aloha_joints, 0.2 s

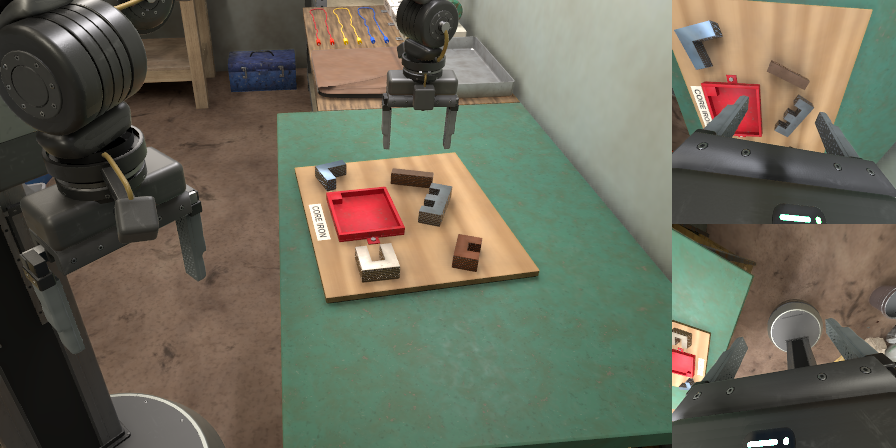R joints 138 -9 -131 103 -32 37 -157, 456 8 253, 0 0 -100, 0 -100 0, 110. L joints 1 106 -21 109 -66 9 61, 318 615 122, 0 0 -100, 73 69 0, 94. Torso joints 734. Base. Camera 839 -145 599, -56 59 -58, 73 68 -1
[0.020, 1.849, -0.360, 1.907, -1.160, 0.155, 1.070, 0.85, 2.412, -0.151, -2.290, 1.803, -0.562, 0.641, -2.735, 1.00, 0.734, 0.000, 0.000, 0.000]

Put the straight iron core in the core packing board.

[0.047, 1.828, -0.494, 1.863, -1.074, 0.126, 0.859, 0.85, 2.412, -0.152, -2.290, 1.801, -0.562, 0.641, -2.735, 1.00, 0.734, 0.000, 0.000, 0.000]
